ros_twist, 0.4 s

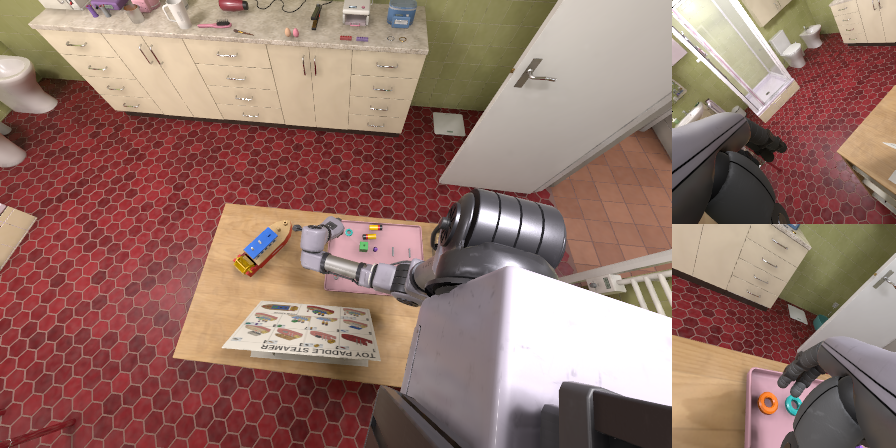R 338 -388 94, 2 1 -100, -22 -97 -2, 69, tips 15 5 125, 24 89 126, 5 89 125, -11 40 66, -27 38 59. L 242 294 698, 0 0 -100, -100 0 0, 96, tips 15 12 123, 26 -105 124, 5 -106 125, -16 -106 122, -40 -102 103. Base. Head -69 65. Camera 181 -56 980, 15 -39 -91, -94 -35 0

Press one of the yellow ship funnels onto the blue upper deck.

right_twist: {linear: {x: -0.168, y: -0.084, z: -0.036}, angular: {x: 0.00, y: 0.03, z: -1.02}}
right_gripper: {position: 0.069}
right_thumb: {thumb_x: 0.000, thumb_y: 0.000, thumb_z: 0.000}
right_index: {index_x: 0.000, index_y: 0.000, index_z: 0.000}
right_middle: {middle_x: 0.000, middle_y: 0.000, middle_z: 0.000}
right_ring: {ring_x: 0.000, ring_y: 0.000, ring_z: 0.000}
right_little: {little_x: 0.000, little_y: 0.000, little_z: 0.000}
left_twist: {linear: {x: 0.000, y: 0.000, z: 0.000}, angular: {x: 0.00, y: 0.00, z: 0.00}}
left_gripper: {position: 0.096}
left_thumb: {thumb_x: 0.000, thumb_y: 0.000, thumb_z: 0.000}
left_index: {index_x: 0.000, index_y: 0.000, index_z: 0.000}
left_middle: {middle_x: 0.000, middle_y: 0.000, middle_z: 0.000}
left_ring: {ring_x: 0.000, ring_y: 0.000, ring_z: 0.000}
left_little: {little_x: 0.000, little_y: 0.000, little_z: 0.000}
cmd_vel: {linear: {x: 0.000, y: 0.000}, angular: {z: 0.000}}
head: {pan: 0.00, tilt: 0.00}
